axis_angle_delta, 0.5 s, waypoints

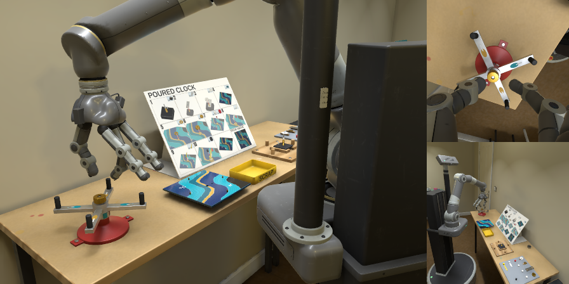R 223 517 1014, 0 0 -100, -59 -80 0, 38, tips 0 -32 176, 30 125 157, 0 29 178, -30 125 156. Base. Camera -596 473 1315, 92 -24 -30, -26 -97 -2

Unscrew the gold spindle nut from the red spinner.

position: -0.7 1.8 -5.6; rotation: 0.19 -0.43 0.88 1.3; gripper: 3.6; thumb: 0.0 0.0 0.0; index: 0.0 0.0 0.0; middle: 0.0 0.0 0.0; ring: 0.0 0.0 0.0
base: 0.0 0.0 0.0
